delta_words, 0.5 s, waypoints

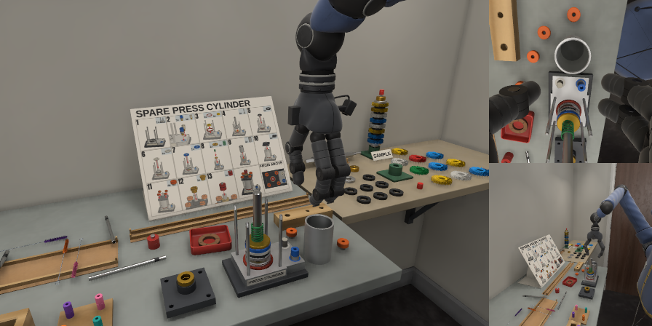R 119 262 551, -1 100 0, 35 0 -94, 65, tips 0 -45 176, 15 43 178, -15 43 178. Base. Camera 1234, -1 36 93, 100 2 0

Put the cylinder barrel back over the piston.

R right 22 down 52 away 8 tipright 1 close 1t500500500i500500500m500500500 B500500500
